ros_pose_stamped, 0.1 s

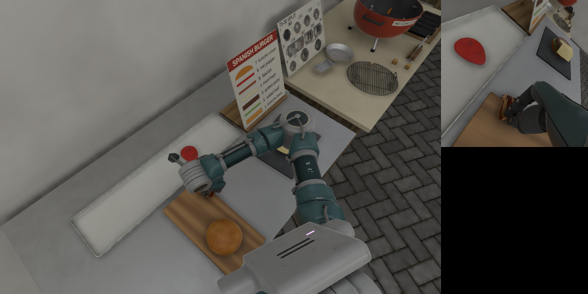R 431 -145 35, -1 22 -97, 12 -97 -22, 0, tips 14 39 125, 25 49 125, 7 52 126, -10 43 56, -22 42 51. Base. Camera 127 94 878, 40 -40 -83, -66 -75 4
pose: {position: {x: 0.4309, y: -0.1454, z: 0.0352}, orientation: {x: -0.992, y: -0.061, z: -0.004, w: 0.112}}
gripper: {position: 0.0000}
thumb: {thumb_x: 0.0141, thumb_y: 0.0392, thumb_z: 0.1254}
index: {index_x: 0.0252, index_y: 0.0485, index_z: 0.1252}
middle: {middle_x: 0.0067, middle_y: 0.0522, middle_z: 0.1260}
ring: {ring_x: -0.0105, ring_y: 0.0432, ring_z: 0.0557}
little: {little_x: -0.0220, little_y: 0.0419, little_z: 0.0507}
base: {forward: 0.0000, left: 0.0000, turn_left: 0.000}

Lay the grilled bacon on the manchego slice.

pose: {position: {x: 0.4309, y: -0.1453, z: 0.0345}, orientation: {x: -0.991, y: -0.062, z: -0.005, w: 0.117}}
gripper: {position: 0.0003}
thumb: {thumb_x: 0.0163, thumb_y: 0.0561, thumb_z: 0.1187}
index: {index_x: 0.0219, index_y: 0.0405, index_z: 0.1218}
middle: {middle_x: 0.0058, middle_y: 0.0444, middle_z: 0.1220}
ring: {ring_x: -0.0107, ring_y: 0.0435, ring_z: 0.0555}
little: {little_x: -0.0215, little_y: 0.0419, little_z: 0.0507}
